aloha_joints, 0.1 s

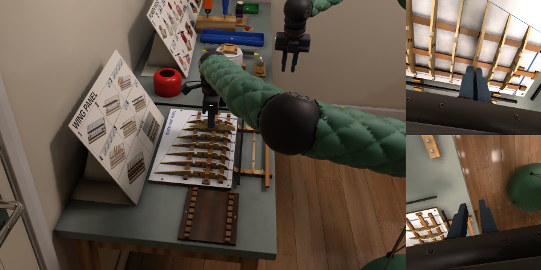R joints 117 57 -110 120 -77 85 -41, 658 -260 168, 0 1 -100, -98 -21 0, 21. L joints 108 22 -115 88 107 -73 72, 846 15 71, 0 0 -100, 20 -98 0, 3. Torso joints 502. Camera 535 1076 878, 24 -75 -61, -95 -32 2
[1.878, 0.389, -1.999, 1.541, 1.868, -1.279, 1.251, 0.03, 2.034, 0.987, -1.912, 2.093, -1.335, 1.482, -0.724, 0.19, 0.502]

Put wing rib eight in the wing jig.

[1.859, 0.296, -1.980, 1.450, 1.884, -1.287, 1.257, 0.00, 2.035, 0.986, -1.911, 2.093, -1.334, 1.483, -0.724, 0.19, 0.501]
